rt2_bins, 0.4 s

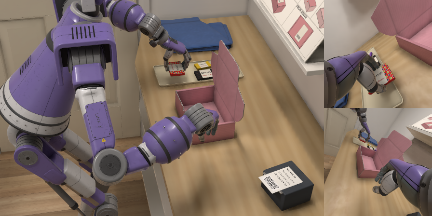R 420 -221 882, 9 15 -99, 49 85 17, 15, tips 15 32 125, 21 62 125, 4 62 125, -13 63 122. L 425 264 827, 0 0 -100, -100 3 0, 53, tips 15 -11 125, 21 -79 125, 4 -79 125, -13 -79 122. Base. Camera 56 -1505 2023, 14 78 -61, 99 -17 0

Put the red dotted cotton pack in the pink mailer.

0 128 128 128 128 128 128 215 128 128 128 128 128 128 128 128 128 128 128 128 148 64 153 128 128 134 155 128 128 128 128 128 128 128 128 128 128 128 128 128 128 128
